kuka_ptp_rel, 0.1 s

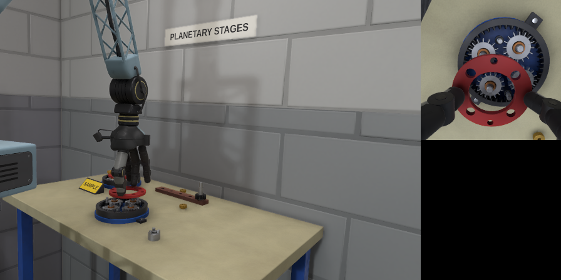R joints 9 28 2 130 -3 22 -16, 545 -60 102, 0 0 -100, 98 21 0, 74, tips 0 -45 176, 30 97 176, 0 52 178, -30 96 176. Torso joints 582. Base. Camera -239 -569 348, 94 31 -11, 32 -95 5

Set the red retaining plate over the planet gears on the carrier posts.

PTP_REL {A1 0.24, A2 0.49, A3 0.97, A4 -0.49, A5 -0.76, A6 0.06, A7 -1.68}
GRIP(59.0)
